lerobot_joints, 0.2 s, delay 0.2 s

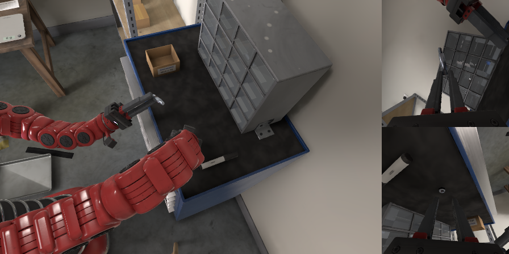R joints 4 23 -4 12 24 -33 -39, 766 -7 54, 27 47 -84, -79 61 9, 30. L joints -45 -1 26 20 -87 -17 -119, 693 104 134, 88 -5 47, 43 -34 -84, 12. Torso joints 733. Camera 628 -257 699, 23 38 -90, 93 -37 8
{"right_j1.pos": 4.2, "right_j2.pos": 23.2, "right_j3.pos": -4.2, "right_j4.pos": 12.3, "right_j5.pos": 24.4, "right_j6.pos": -32.9, "right_j7.pos": -39.3, "right_grip.pos": 37, "left_j1.pos": -44.8, "left_j2.pos": -1.2, "left_j3.pos": 25.7, "left_j4.pos": 20.3, "left_j5.pos": -86.8, "left_j6.pos": -16.6, "left_j7.pos": -119.0, "left_grip.pos": 15, "t1.pos": 733.0}

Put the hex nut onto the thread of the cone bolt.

{"right_j1.pos": 1.5, "right_j2.pos": 22.6, "right_j3.pos": -3.9, "right_j4.pos": 13.0, "right_j5.pos": 19.3, "right_j6.pos": -32.6, "right_j7.pos": -40.9, "right_grip.pos": 37, "left_j1.pos": -44.7, "left_j2.pos": -1.2, "left_j3.pos": 25.8, "left_j4.pos": 20.4, "left_j5.pos": -86.7, "left_j6.pos": -16.7, "left_j7.pos": -119.0, "left_grip.pos": 0, "t1.pos": 733.0}
